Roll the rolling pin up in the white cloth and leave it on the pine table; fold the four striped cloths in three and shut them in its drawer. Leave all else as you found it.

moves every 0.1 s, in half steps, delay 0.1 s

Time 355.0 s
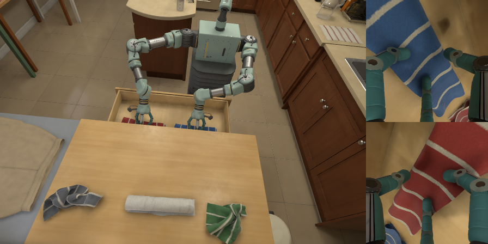C555 R455771432496584446506554584059t500462646i532519647m468519647e438690524 L542771426496584446494446416060t500538646i533481646m467480646e610695466

R500502478494500501500 L501500476494500501500
R500502482i502502500 L500500480
L502500484
R501502494m498502501 Li502499500
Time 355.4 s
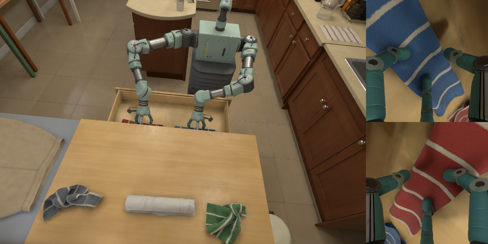C555 R454771428496582444506557582059t500462646i533518647m468519647e439690522 L542771422496583444494444418060t500538646i533481647m467481647e609696466

R502502498498500500500i502502500 L500500496498500500500
hold
Ri501502501 L502500500m500501500
hold
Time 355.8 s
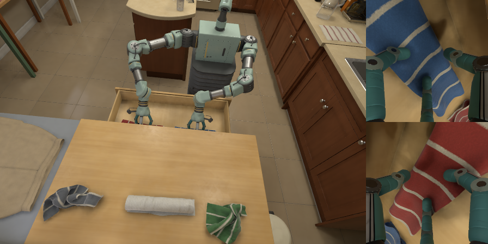C555 R454771428496582443506557582060t500462646i533519646m467519647e439691522 L542771421496582443494443418060t500538646i533481646m467481647e609696466

Ri501502501 Li501500501
R502500500 Lm500499500
L502498500
R502496502 L502494500
R504490504 L504488502
R503484506 L504482504i500498500
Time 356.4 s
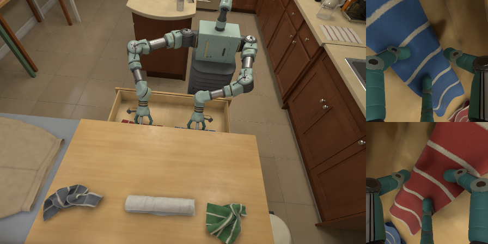C555 R454771428496582443506557582060t500462646i533519647m467519647e439691522 L542771421496582443494443418060t500538646i534481647m467481647e609696466

R503476508t500504500i497499500m504498500 L503476508i500499500
R503470512502500500500t500510500i492495499m505497499 L502470514i499500500
R504464521t500505500i494496499m505496499 L504464519502502500500
R506458535506500501500t500505500i496497500m505496500 L505456529504502500500
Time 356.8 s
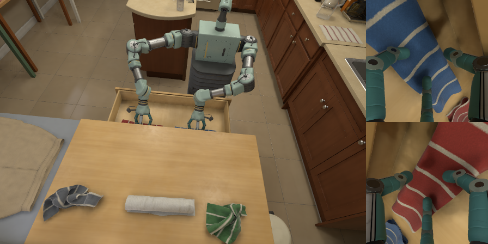C555 R454767429496582443506557582049t500469646i528517646m471517647e438689524 L542767422496582443494443418060t500538646i533481647m467481647e610693465

R507450549506500501500t500505500i496497500m504497500 L506448537506500501500
R507444559508500501500m504498500 L505442545508500499500
R507442567508500499500t500505500i496497500m505497500 L505438545508500499500
R508440571510500499500t500505500i496498500m505497500 L505438543508500499500
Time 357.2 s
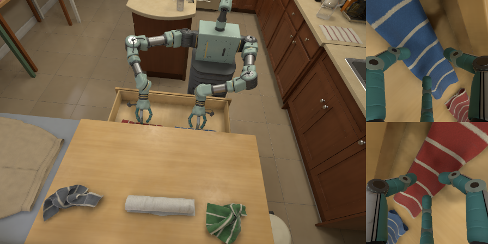C555 R455760437496584446506554584039t500474646i524514646m475514647e435686531 L542759428496584446493446416060t500538646i533481647m467481647e612686465

R510440574512500497500t500505500i496498500m505497500 L508438539
R514438576514500500500t500505500i496498500m505497500 L510434535506500501500
R515436578514500500500t500505500i496497500m505497500 L514434534506500499500
R517434584514500500500t500505500i496497500m505497500 L517432532506500499500
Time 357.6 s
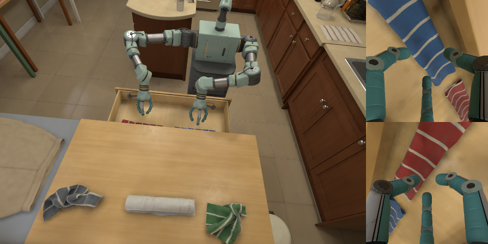C555 R456751449496588452507548587027t500480646i520512647m481511647e432684541 L544750434496586449493449414060t500538646i533481647m467481647e614678465

R516432588514500498500t500505500i496497500m505497500 L519430532506500499500
R518430595514500498500t500505500i496498500m505497500 L519428532
R520430595514500498500t500505500i496498500m505497500 L519428530506500501500
R518438587512500499500t500505500i495498500m505497500 L517436524
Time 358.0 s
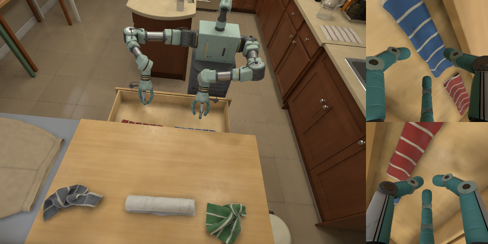C555 R458742461497591458507542590017t500486646i516509647m486508647e430684548 L546740438496587451493451413060t500538646i533481647m467481647e616672466

R514450570510500499500t500505500i495498500m505497500 L516448518
R511468546t500505500i495497500m505497500 L511466511502500500500
R505482525t500505500i495497500m506497499
Rt500505500i495497500m506497499
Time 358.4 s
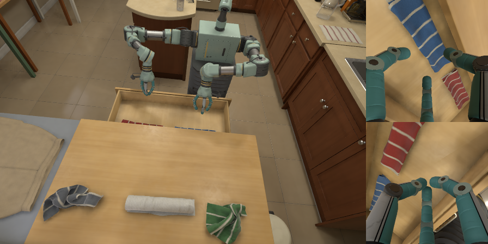C555 R460735472498593462507538592003t500492647i510506647m492505647e429685556 L548733441496588453493453412060t500538646i533481647m467481647e619666467

Ri495497500
Ri495497499
Rt500504498i495497497m505496497
Rt500506497i494496496m507495496 B498503500
B492511500
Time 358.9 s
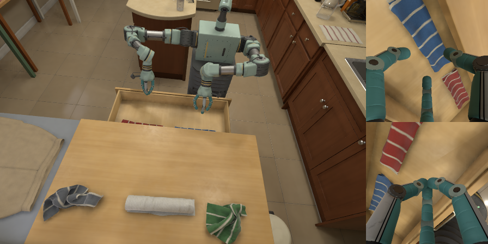C555 R460734472498593463507537592000t500493648i507505648m493504648e429685556 L548733441496588453493453412060t500538646i533481647m467481647e619666467

L504496502 B483524499
B474536499
B468545499
B464551499
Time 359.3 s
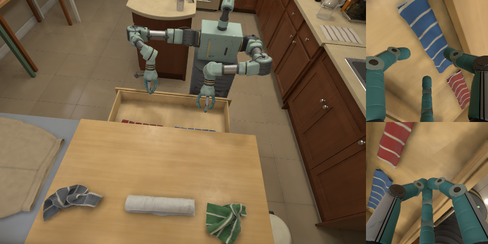C555 R470735479498593463508537593000t500494647i507504647m494504648e443685565 L558733447496588453493453412060t500538646i533481647m467481647e633665475

Rt500505497i495497497m506496496 L502498502500500500500 B463552498
B465549498
B470542499
Rt500504498m506497497 B477533499
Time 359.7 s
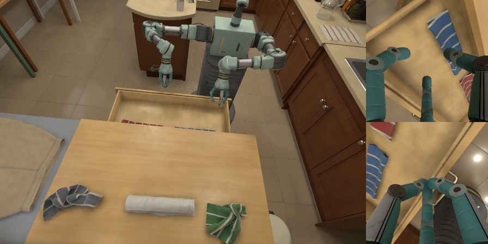C555 R490734491497593463508538592000t500494647i507504647m494504647e459685575 L578732460496588453493453412060t500538646i533481647m467481647e649666485

B485520500
hold
hold
hold
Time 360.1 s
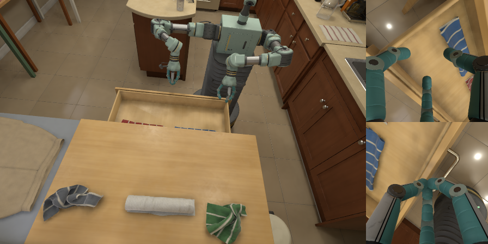C555 R500734497497593463508538592000t500494647i507505647m494505647e469685581 L588732466496588453493453412060t500538646i533481647m467481647e658666491

hold
hold
hold
Rm505497497
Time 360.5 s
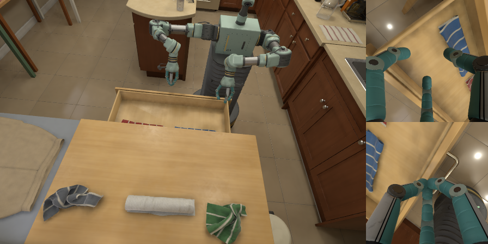C555 R498735496498593463508537592000t500494647i507505647m494505647e469685581 L586733465496588453492453412060t500538646i533481647m467481647e658666491

hold
hold
hold
Rt500503498
